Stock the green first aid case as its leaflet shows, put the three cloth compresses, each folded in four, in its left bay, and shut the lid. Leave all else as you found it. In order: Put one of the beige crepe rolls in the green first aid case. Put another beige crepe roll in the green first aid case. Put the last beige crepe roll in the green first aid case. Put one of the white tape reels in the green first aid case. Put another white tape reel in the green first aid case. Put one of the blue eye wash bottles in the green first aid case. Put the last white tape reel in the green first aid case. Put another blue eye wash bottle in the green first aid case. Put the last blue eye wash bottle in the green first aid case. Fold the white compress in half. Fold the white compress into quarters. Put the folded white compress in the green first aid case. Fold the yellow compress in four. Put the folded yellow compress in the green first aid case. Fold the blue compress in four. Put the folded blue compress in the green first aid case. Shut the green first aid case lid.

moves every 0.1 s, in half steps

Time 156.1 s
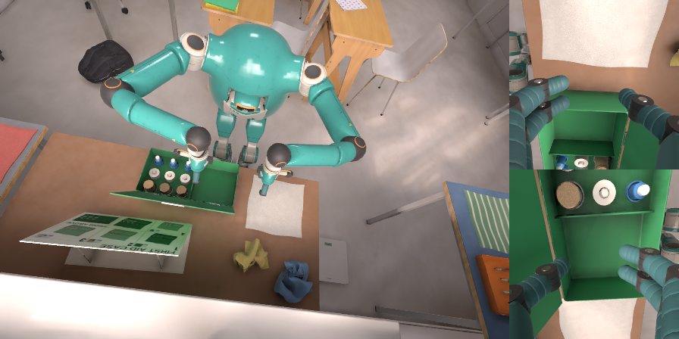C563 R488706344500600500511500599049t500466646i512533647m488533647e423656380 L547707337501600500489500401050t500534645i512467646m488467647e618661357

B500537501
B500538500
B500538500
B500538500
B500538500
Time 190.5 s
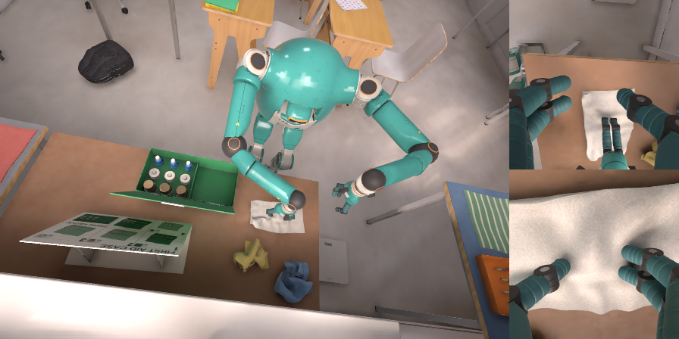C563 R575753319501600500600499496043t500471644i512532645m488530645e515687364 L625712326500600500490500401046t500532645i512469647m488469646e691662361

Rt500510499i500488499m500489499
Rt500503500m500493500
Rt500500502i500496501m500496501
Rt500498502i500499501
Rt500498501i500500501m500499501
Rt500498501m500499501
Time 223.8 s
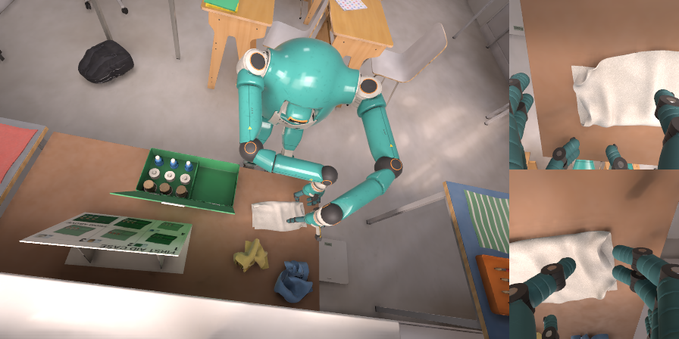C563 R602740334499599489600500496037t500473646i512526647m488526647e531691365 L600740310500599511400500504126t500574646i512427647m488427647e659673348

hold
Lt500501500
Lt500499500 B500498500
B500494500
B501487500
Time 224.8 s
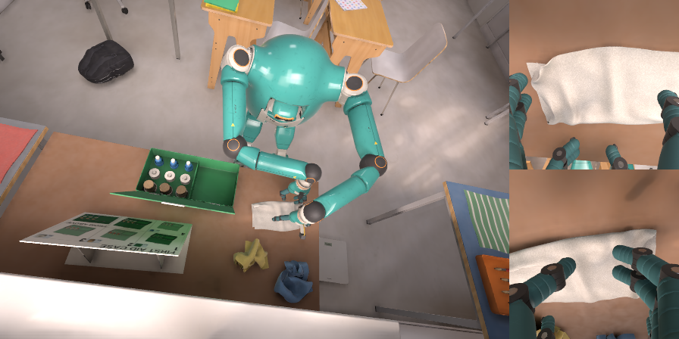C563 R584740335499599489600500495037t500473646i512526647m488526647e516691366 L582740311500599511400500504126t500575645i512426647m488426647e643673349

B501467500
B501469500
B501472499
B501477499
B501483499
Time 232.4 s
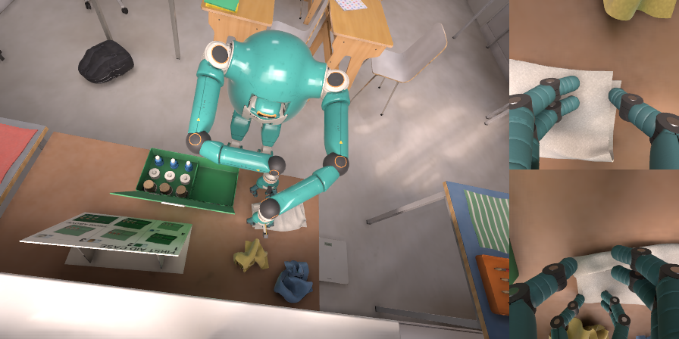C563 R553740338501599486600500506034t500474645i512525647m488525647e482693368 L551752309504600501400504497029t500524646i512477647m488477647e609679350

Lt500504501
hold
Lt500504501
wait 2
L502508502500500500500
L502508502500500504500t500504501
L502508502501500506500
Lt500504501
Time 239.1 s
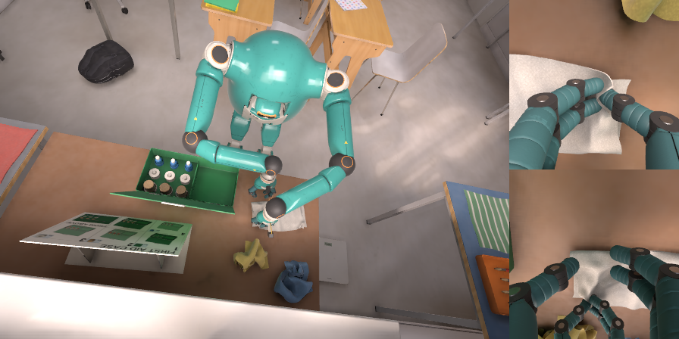C563 R551740338504599487597499523030t500476645i512524646m488524647e478692369 L555749309501600500400501494000t500514644i512501645m488501645e614678350

R486498498502466496500t500499500 L514478502500486500500i500510495
R486500498502466496500 L519484504500480500500
R486500498502466498500 L523488505500476500500
R489500495502466500500m500500499 L523490507500476500500
R489500489500466500500 L523490505500474502500
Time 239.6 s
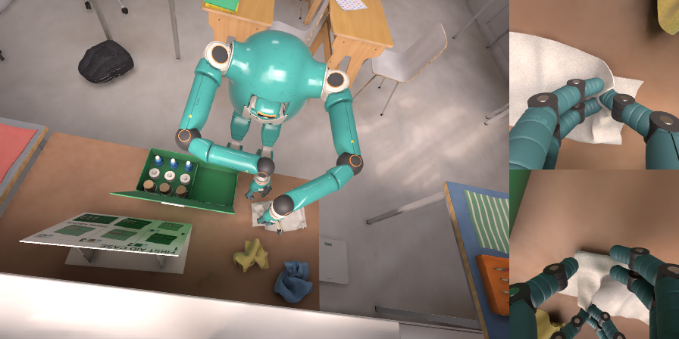C563 R548740337510599490585497553031t500475645i512524647m488524647e473691369 L560745311501600500403501474000t500514644i512501645m488502645e621675350

R490500485500464500500 L523490505500474502500
R492500483500464502500 L523492505500474500500
R494500483502466502500 L523492507500474500500
R494502483502466502500 L521494509502474502500
R492502485500466502500 L521494509502474504500
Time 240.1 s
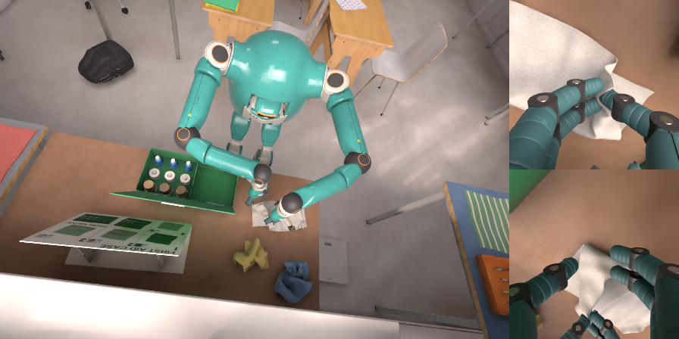C563 R546740333511599494563498578031t500475645i512524647m488524646e472688368 L566743313499600501413500451000t500514644i512501645m488502645e628674352

R492500483500466502500 L520496512500474504500
R494500483500466502500 L518496514500474504500
R494500483500466502500 L518498514503474506500
R496502482500466504500 L518498514503474506500
R497504478500466504500 L518498514501474506500
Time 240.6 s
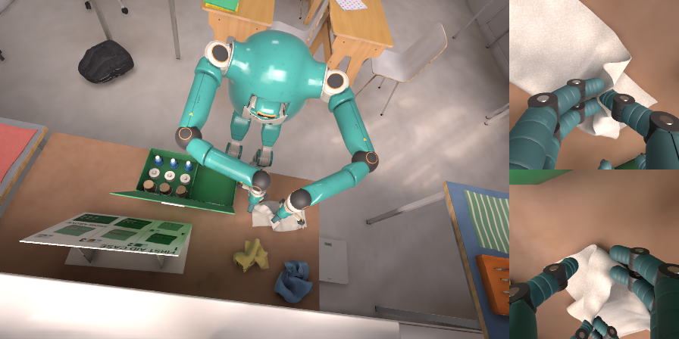C563 R544740328509600498535499594031t500475645i512524647m488524646e473685367 L571742316494600501428496431000t500514644i512501645m488502645e637675354

R505506473500468504500 L518500516501474506500
R510508469501470506500 L518500516503476506500
R516510464501472506500 L518498516503476506500
R519512461501472506500 L518498514503474506500
R521512461499474506500 L516498514501476506500
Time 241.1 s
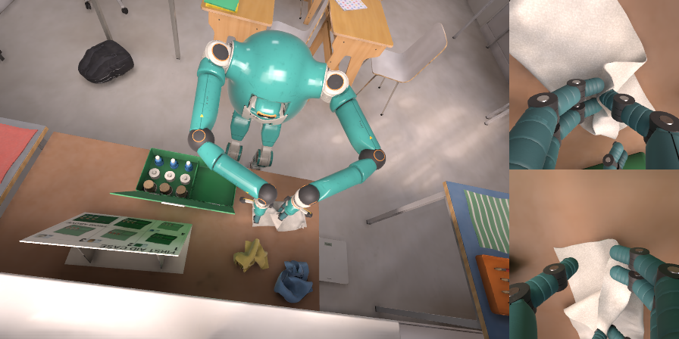C563 R548743319504600500507499600031t500475645i512524647m488524646e485682364 L576742321489599500447494415000t500514644i512502645m488502645e645675358

R518512464499478506500 L516498514501478506500
R511508474499484506500 L511498509502484504500
R506504485498490504500 L507500505502490502500
R503502492
hold
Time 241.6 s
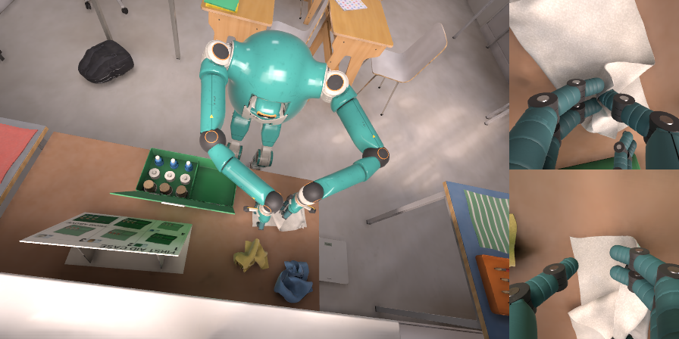C563 R551745313500600500497500600031t500475645i512524647m488524646e495681364 L578742322486599499456494410000t500514644i512502645m488502645e650675360

hold
hold
hold
hold
R500500500500498500500
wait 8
R500504500
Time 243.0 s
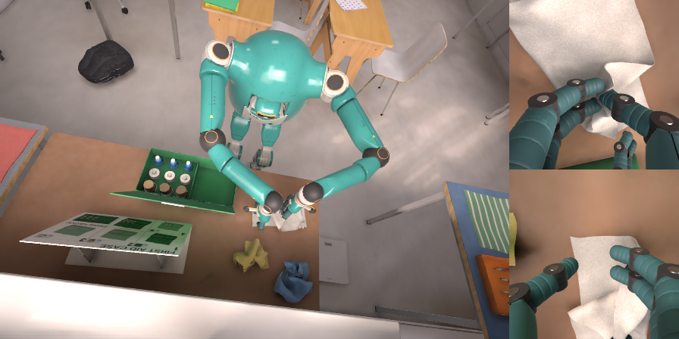C563 R551745313500600500496500600031t500475645i512524647m488524646e495681364 L578742322486599500456494410000t500514644i512502645m488502645e650675360

R502508500
R502514500
R502520500
R502524500
R504522500
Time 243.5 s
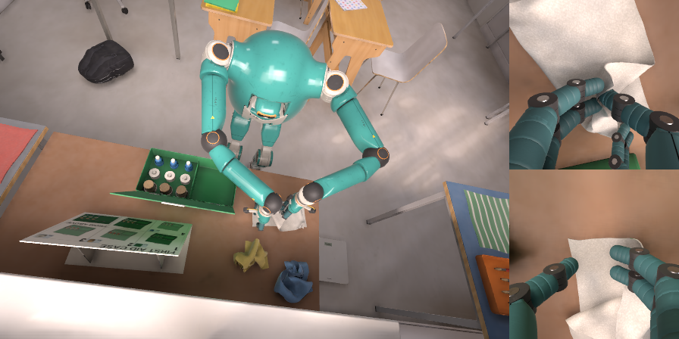C563 R551749313500600500496500600031t500475645i512524647m488524646e496683364 L578742322486599500456494410000t500514644i512502645m488502645e650675360

R504516500
R500510498
hold
R500502500
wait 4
R500502500
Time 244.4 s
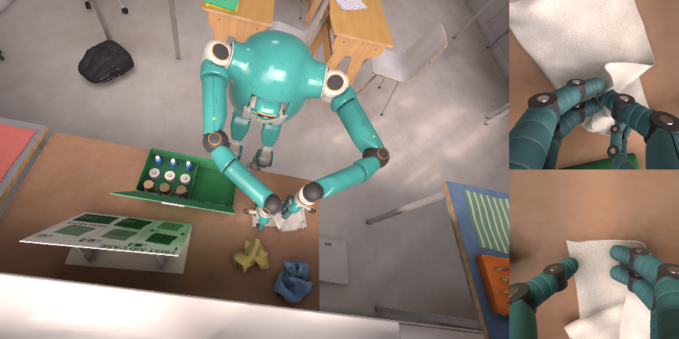C563 R551751313500600500496500600031t500475645i512524647m488524646e497684365 L578742322486599500456494410000t500514644i512502645m488502645e650675360

R500504500
R500506500
R500508500
R500508500
R500508500
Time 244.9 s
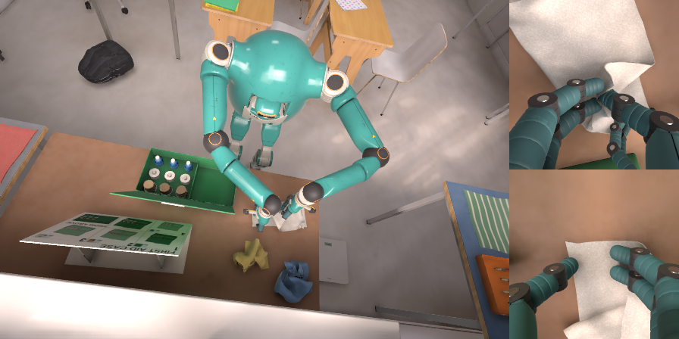C563 R551752313500600500496500600032t500475645i512524647m488524646e498684365 L578741323486599499456493410000t500514644i512502645m488502645e650675360

hold
Ri500499500
Rt500504500i500495500m500496500
hold
hold
Rt500505500i500501500m500496500
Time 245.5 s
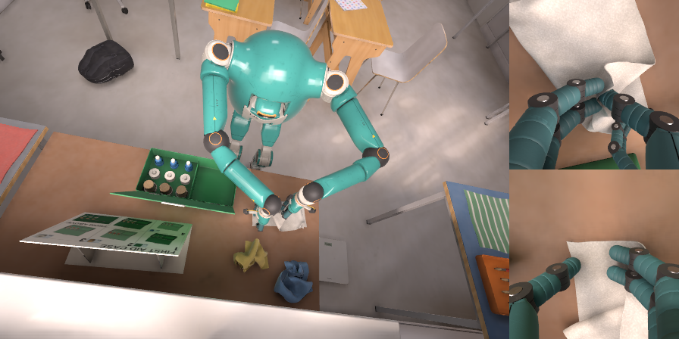C563 R551752313500600500496500600027t500478645i512523647m488520646e498684365 L578742323486599499456494410000t500514644i512502645m488502645e650675360

Ri500501500m500496500
R500506500t500505500m500496500
Rt500505500m500496500
Rt500505500m500496500
Rt500500499m500496501
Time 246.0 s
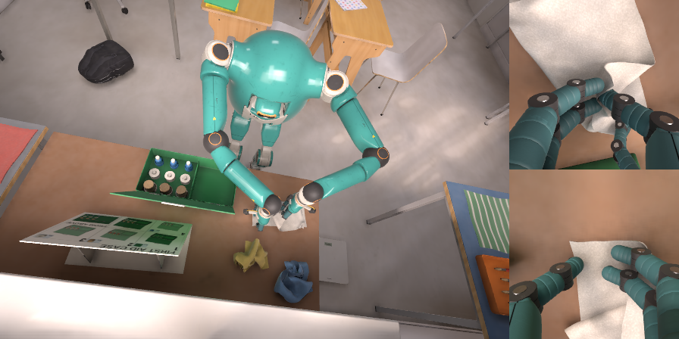C563 R552752313500600499496501600022t500481646i512525647m488515646e498684365 L578742323486599500456494410000t500514644i512502645m488502645e650675360

Rt500500499m500496500
Rm500495500
R500508500m500495500
Rm500495500
R500506500500502500500t500504499i500497500m500497499
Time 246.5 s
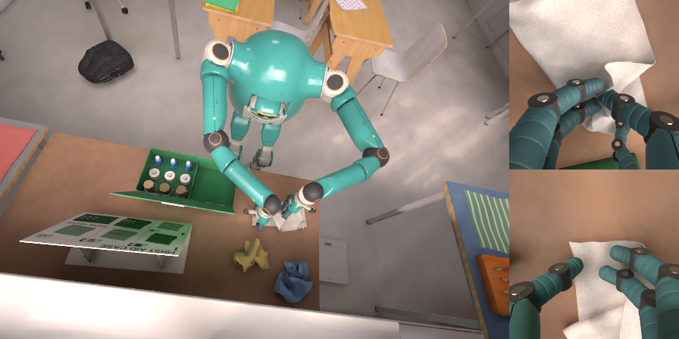C563 R552752313500600500496500600020t500480645i512524646m488512647e498684365 L578741323486599499456493410000t500514644i512502645m488502645e650675360

Rt500510497i500492498m500492497
Rt500516494i500487497m500488495
R500506498t500515494i500486496m500488495
Rt500511496i500488497m500491497
Rt500508497m500492497
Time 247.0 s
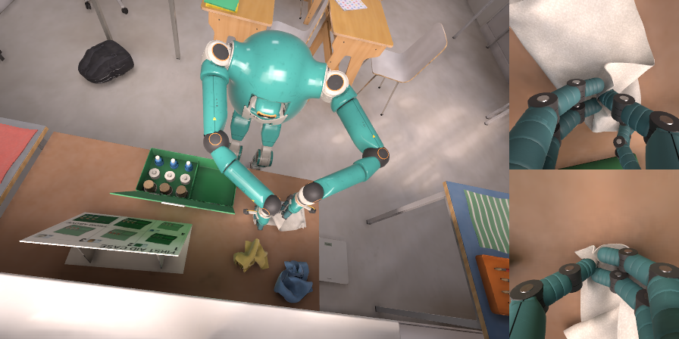C563 R552753313500600500497500600000t500493641i512511643m488504644e498685365 L578741322486599499456494410000t500514644i512502645m488502645e650675360

Ri500495499
Rt500508497i500496499m500491497
hold
Rt500508497i500496499m500490497
Rt500509496
Ri500496499m500489496
Rt500510496
Ri500496499
Rm500489495
Rt500510495i500495498m500488495
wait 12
R498498500500502500500 L502496500500498500500
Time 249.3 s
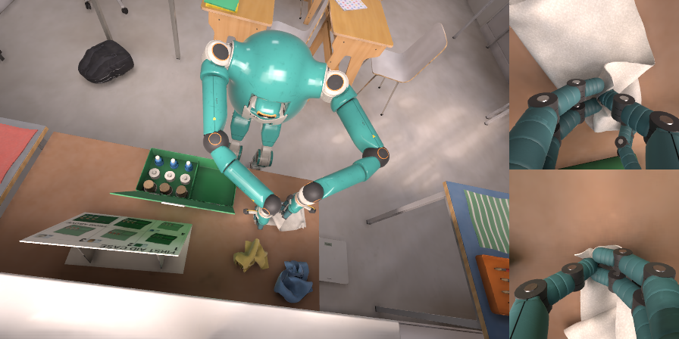C563 R552753313500600500497500600000t500494643i512507643m488503645e498685365 L578741323486599499456494410000t500514644i512502645m488502645e650675360

R498488502500506500500 L502490498
R496468502500514500500t500510495m500487494 L502480498500494498500
R496450502500520500500t500510495 L504472498500492496500
R495446505500524500500i500498500 L506466497502490496500
R493448507500528500500 L506464497502490496500
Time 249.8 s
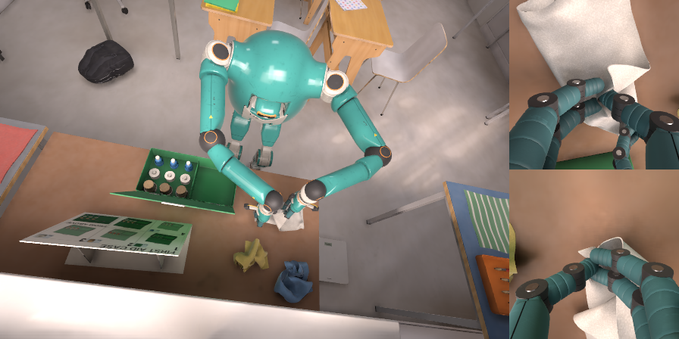C563 R551743314500600499511501599000t500496642i512504642m488503646e494681364 L579735322488599499462494408000t500514644i512502645m488502645e650671360

R491452507498532500500 L507462495502490496500
R489456507498532500500t500510495 L505462495502490498500
R489458509498532500500i500497499m500487494 L507462495502490498500
R489458509498534500500 L508464497502492498500
R489460509498534500500 L507464495500492498500
